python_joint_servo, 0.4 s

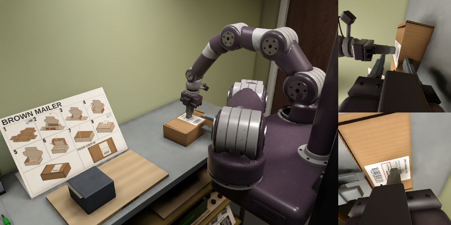R joints 2 43 34 64 -1 31 -96, 562 -212 84, 14 -1 -99, 99 8 14, 0. L joints -65 87 6 66 67 -77 -109, 469 -219 82, 100 -2 -8, -8 0 -100, 52. Torso joints 774. Base. Camera -187 637 682, 64 -61 -46, -70 -71 -3
right.servo_j([0.042, 0.757, 0.591, 1.111, -0.012, 0.539, -1.678])
right.gripper.move(0.000)
left.servo_j([-1.138, 1.522, 0.103, 1.155, 1.172, -1.342, -1.905])
left.gripper.move(0.052)
torso.move(0.774)
base.move(0.000, 0.000, 0.000)

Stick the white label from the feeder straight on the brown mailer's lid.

right.servo_j([0.053, 0.632, 0.690, 1.267, -0.019, 0.436, -1.692])
right.gripper.move(0.001)
left.servo_j([-1.131, 1.528, 0.100, 1.147, 1.164, -1.341, -1.908])
